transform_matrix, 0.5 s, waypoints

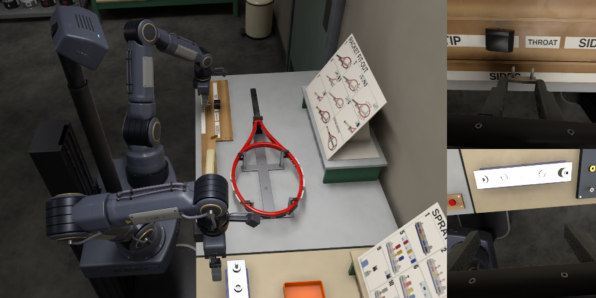R 307 -386 346, 0 0 -100, 0 -100 0, 110. L 287 529 67, 0 0 -100, -8 -100 0, 35. Base. Camera 322 -901 1231, 2 70 -72, 100 -5 -3
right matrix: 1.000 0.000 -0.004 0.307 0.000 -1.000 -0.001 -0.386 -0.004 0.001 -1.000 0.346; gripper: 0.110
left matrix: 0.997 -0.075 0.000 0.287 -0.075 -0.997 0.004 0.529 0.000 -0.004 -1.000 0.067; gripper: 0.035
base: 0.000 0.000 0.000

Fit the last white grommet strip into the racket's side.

right matrix: 1.000 0.000 -0.003 0.307 0.000 -1.000 0.001 -0.387 -0.003 -0.001 -1.000 0.345
left matrix: 0.984 -0.180 -0.003 0.316 -0.180 -0.984 -0.002 0.334 -0.003 0.003 -1.000 0.095; gripper: 0.025
